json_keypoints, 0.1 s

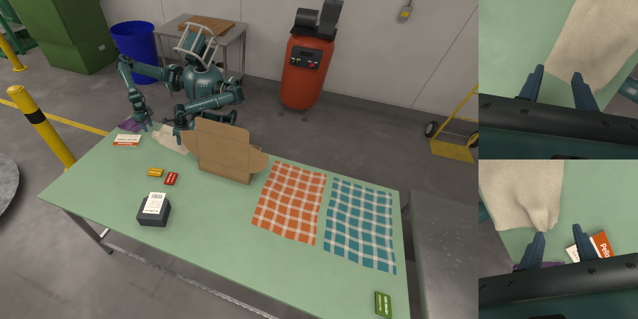R 463 -160 916, -1 9 -100, 100 5 -1, 44. L 484 78 912, 3 -14 -99, -99 -14 -1, 44. Base. Camera 1314 737 1857, -64 -23 -74, -36 93 2
{"right": {"points": [464.6, -170.4, 1035.7, 431.5, -161.5, 916.3, 495.2, -158.4, 915.9]}, "left": {"points": [480.4, 94.9, 1031.1, 452.1, 73.4, 912.2, 515.2, 82.6, 912.6]}, "base": [0.0, 0.0, 0.000]}

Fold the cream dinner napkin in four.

{"right": {"points": [470.9, -162.5, 1048.3, 436.9, -157.9, 929.0, 499.6, -146.2, 928.6]}, "left": {"points": [465.7, 95.2, 1043.1, 442.1, 67.2, 924.5, 503.2, 85.6, 925.1]}, "base": [0.0, -0.2, 0.000]}
